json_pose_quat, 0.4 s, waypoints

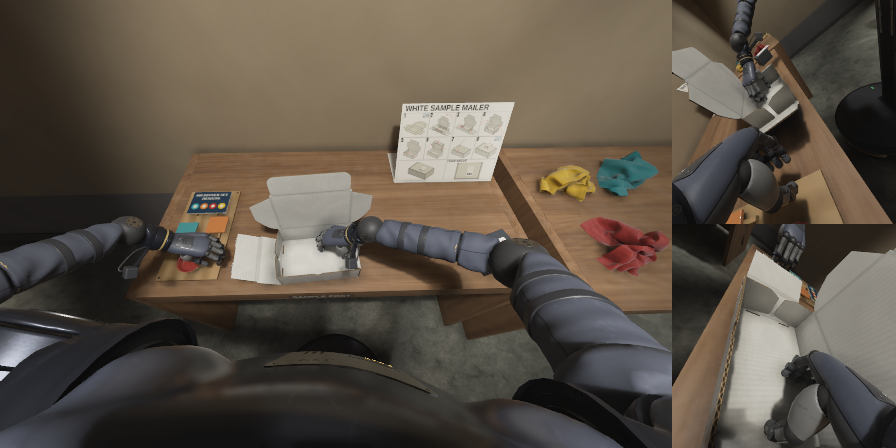R 448 66 17, 0 0 -100, 25 97 0, 66, tips 15 8 124, 21 89 125, 4 90 125, -12 92 121, -27 93 108. L 340 439 60, 1 -5 -100, -27 96 -5, 27, tips 15 -26 124, 21 -68 125, 4 -68 125, -13 -68 122, -28 -71 109. Base. Head 8 57. Camera 115 10 721, 54 8 -84, 14 -99 0
{"right": {"position": [0.448, 0.066, 0.017], "rotation": [0.000, 0.124, 0.992, 0.002], "gripper": 0.066, "thumb": [0.015, 0.008, 0.124], "index": [0.021, 0.089, 0.125], "middle": [0.004, 0.090, 0.125], "ring": [-0.012, 0.092, 0.121], "little": [-0.027, 0.093, 0.108]}, "left": {"position": [0.340, 0.439, 0.060], "rotation": [0.001, -0.137, 0.990, -0.025], "gripper": 0.027, "thumb": [0.015, -0.026, 0.124], "index": [0.021, -0.068, 0.125], "middle": [0.004, -0.068, 0.125], "ring": [-0.013, -0.068, 0.122], "little": [-0.028, -0.071, 0.109]}, "base": [0.000, 0.000, 0.000], "head": [0.141, 1.001]}

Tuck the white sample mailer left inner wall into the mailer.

{"right": {"position": [0.444, 0.059, -0.002], "rotation": [-0.005, 0.124, 0.992, -0.010], "gripper": 0.072, "thumb": [0.015, 0.003, 0.124], "index": [0.021, 0.090, 0.126], "little": [-0.028, 0.092, 0.108]}, "left": {"position": [0.345, 0.425, 0.040], "rotation": [0.005, -0.136, 0.989, -0.056], "thumb": [0.015, -0.025, 0.124]}}
